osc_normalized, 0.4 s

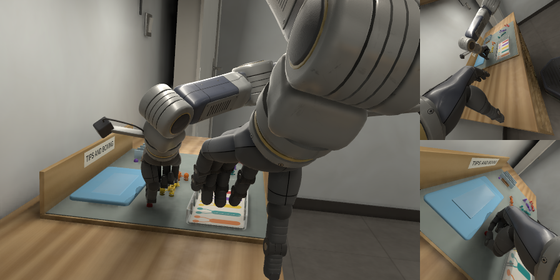R 540 38 20, 1 -4 -100, 26 -96 4, 0, tips 17 38 106, 19 53 108, 7 43 73, -10 40 65, -22 39 59. L 349 394 145, 8 -18 -98, -40 89 -20, 96, tips 15 12 123, 21 -106 124, 4 -106 125, -13 -107 122, -28 -104 102. Base. Camera 358 780 313, 10 -97 -21, -99 -11 8

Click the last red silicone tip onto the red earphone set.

[-0.063, -0.005, 0.027, 0.000, 0.000, 0.000, 0.84, 0.006, -0.060, 0.006, -0.004, 0.074, 0.003, 0.000, 0.000, 0.000, 0.000, 0.000, 0.000, 0.000, 0.000, 0.000, 0.000, 0.000, 0.000, 0.000, 0.000, 0.000, -1.00, 0.000, 0.000, 0.000, 0.000, 0.000, 0.000, 0.000, 0.000, 0.000, 0.000, 0.000, 0.000, 0.000, 0.000, 0.000, 0.000, 0.000, 0.000]
